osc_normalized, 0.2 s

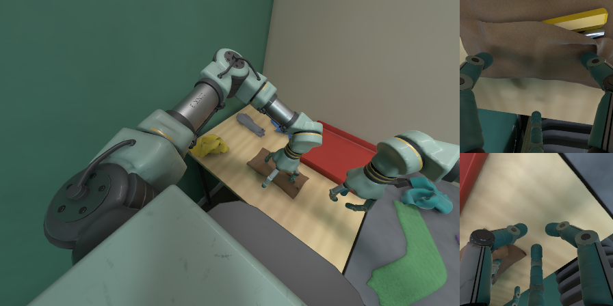R 483 -107 100, 0 0 -100, -99 -11 0, 30, tips 0 -23 146, 20 11 147, -20 12 146. L 460 123 44, -7 16 -98, 44 -88 -18, 127, tips 0 72 147, 62 -36 147, -62 -36 147. Base. Camera 86 49 588, 49 41 -77, 64 -77 0

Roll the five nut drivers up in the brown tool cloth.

[0.000, 0.000, 0.000, 0.000, 0.000, 0.000, 0.58, 0.000, 0.000, 0.000, 0.000, 0.000, 0.000, 0.000, 0.000, 0.000, 0.037, 0.005, 0.072, -0.011, -0.006, -0.001, -0.80, 0.000, 0.000, 0.000, 0.000, 0.000, 0.000, 0.000, 0.000, 0.000, 0.000, 0.000, 0.000]
